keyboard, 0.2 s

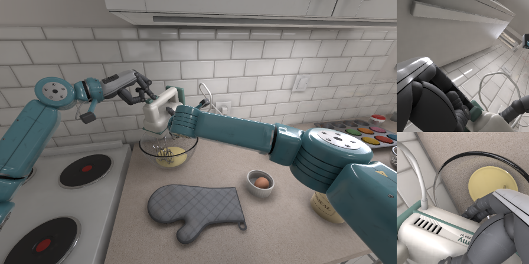R -105 254 510, -51 -8 86, 9 99 15, 67, tips 17 9 124, 21 91 125, 4 91 125. L -148 155 471, 59 63 51, -54 77 -33, 0, tips 21 -44 80, 17 -46 124, 6 -43 75. Base. Head 0 31. Camera 465, 0 52 85, 100 0 0

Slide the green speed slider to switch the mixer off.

R> x15 L> d4 r2 w9 index 0 -2 1
